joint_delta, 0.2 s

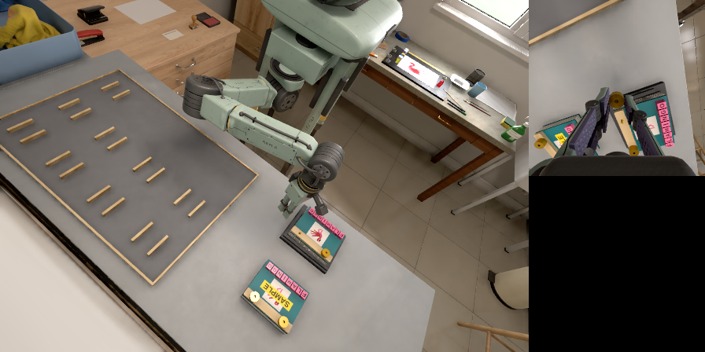R joints 18 106 -75 111 111 -98 -151, 552 282 889, -1 -1 -100, -93 37 1, 24. Torso joints 547. Base. Camera 990 278 1554, -58 -14 -80, -56 79 26

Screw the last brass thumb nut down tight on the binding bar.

R439490477451473504431476 B500500500
